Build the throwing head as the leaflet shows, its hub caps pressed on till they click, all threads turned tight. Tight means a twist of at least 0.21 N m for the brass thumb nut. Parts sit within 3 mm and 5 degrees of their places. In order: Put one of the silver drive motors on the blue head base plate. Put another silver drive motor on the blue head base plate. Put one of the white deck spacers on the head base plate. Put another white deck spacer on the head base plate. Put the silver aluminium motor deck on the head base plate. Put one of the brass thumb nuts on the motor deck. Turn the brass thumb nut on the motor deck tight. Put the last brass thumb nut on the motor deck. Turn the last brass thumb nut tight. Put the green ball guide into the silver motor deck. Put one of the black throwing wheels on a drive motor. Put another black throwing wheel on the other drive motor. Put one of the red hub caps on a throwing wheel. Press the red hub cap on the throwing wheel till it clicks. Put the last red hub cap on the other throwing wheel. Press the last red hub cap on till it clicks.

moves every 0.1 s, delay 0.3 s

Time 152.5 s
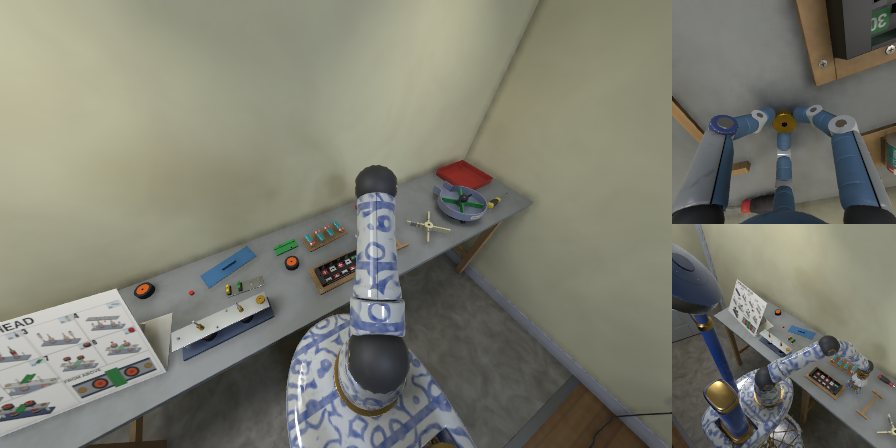C548 R531702412500600500407500537025t500480647i518510647m482511647e519584353

Rt500509496m512493494
Ri488494495m512492494
Ri488494494
R500499500i487494494m512492493
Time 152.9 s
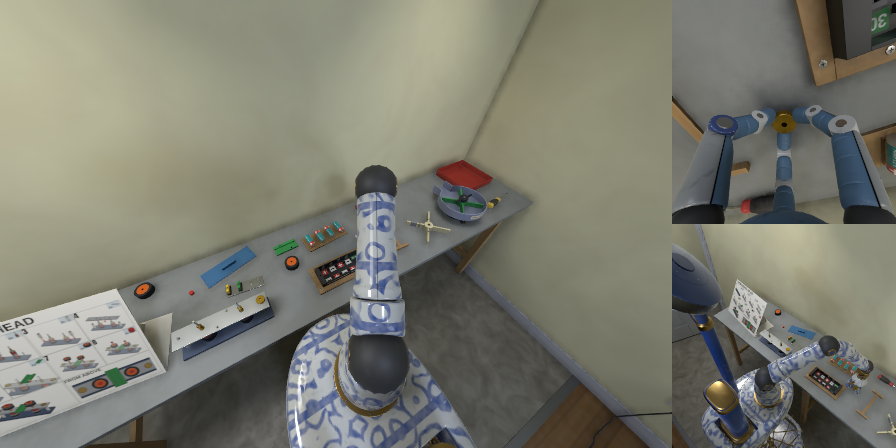C548 R531702412500600500407500537022t500481646i517509646m484510646e519584353

R500494500t500510496m513492493
R500487500i487493494m513491493
R498476498t500510495i486493493
R494467496t500511495
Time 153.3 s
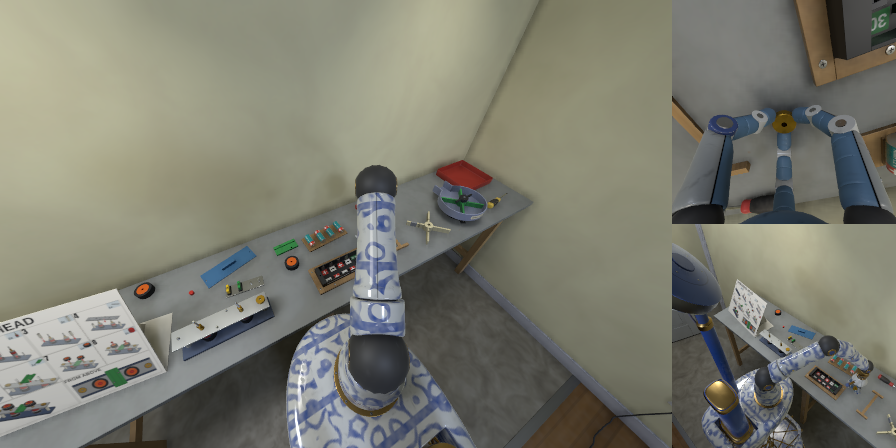C548 R531702412500600500407500537022t500481646i517509646m484510646e519584353

R484463491m514491493
R474466485i485492493m515490492
R464477478
R457487475e474479481
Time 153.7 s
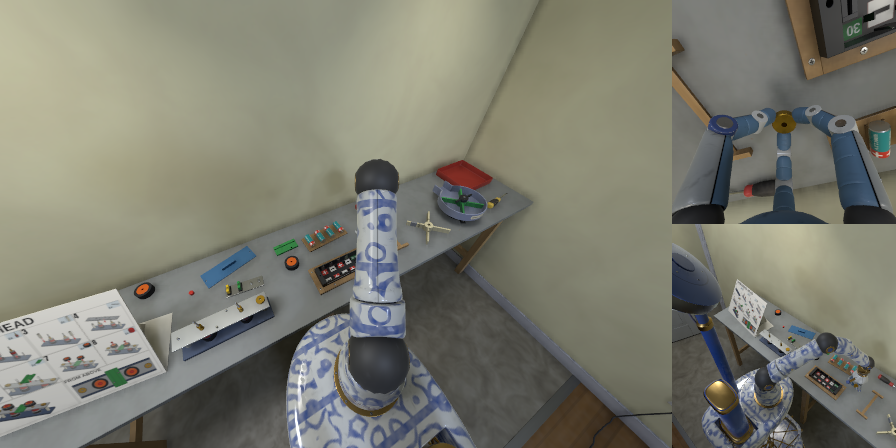C548 R530692411500600500407500537022t500481646i517509646m484509646e518577349

R454493474t500512495i485492492
R453495473
R454496473
R454496472499499500500
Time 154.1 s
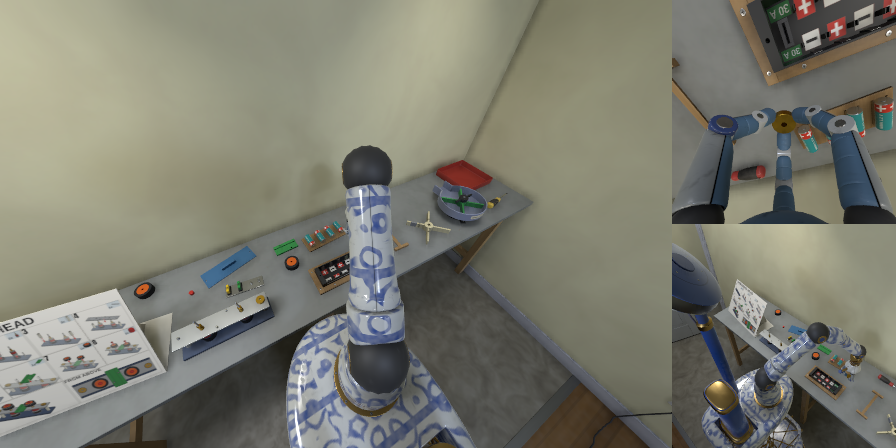C548 R515682403500600501407500537022t500481646i517509646m484509646e509565340

R453496473
R453496473
R454496473
R454495473
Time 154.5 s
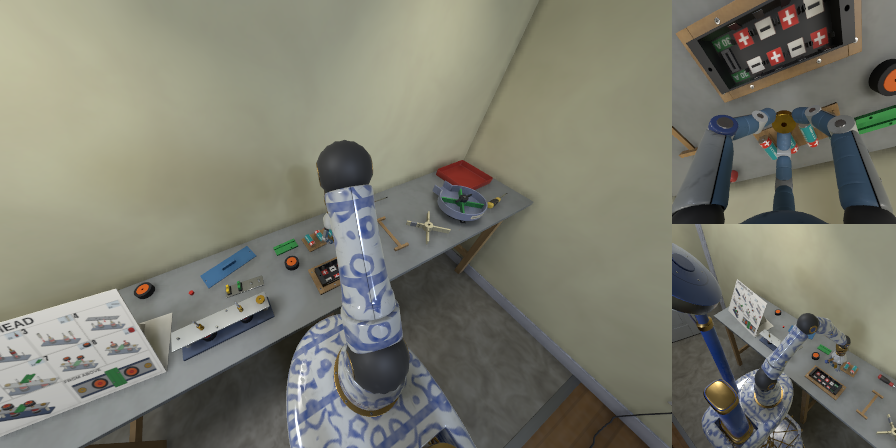C548 R495680391500600500407500537022t500481646i517509646m484509646e499559332

R454495473
R454496473
R454496473
R453496473e478500483
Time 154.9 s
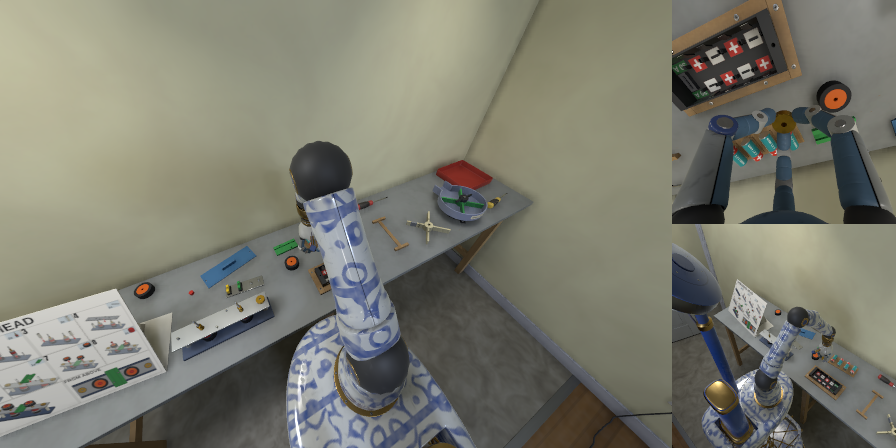C548 R474678379500600500407500537022t500481646i517509646m484509646e490556325

R453496473e478501482
R453496473
R454495473
R454495473499499500500
